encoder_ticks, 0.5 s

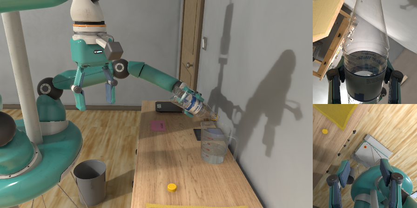R joints 0 5 78 -20 97 -132, 402 -332 1180, 0 0 -100, -77 -64 0, 58. L joints 0 67 48 -106 -75 6, 687 -24 1047, 13 -99 0, 50 7 86, 58. Torso joints 516. Camera 521 -798 1356, 3 93 -36, 100 -2 2
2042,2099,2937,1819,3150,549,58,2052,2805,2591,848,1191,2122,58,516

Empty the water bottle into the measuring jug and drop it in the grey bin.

2041,2099,2938,1819,3151,550,58,2097,2757,2641,840,1196,1738,55,516
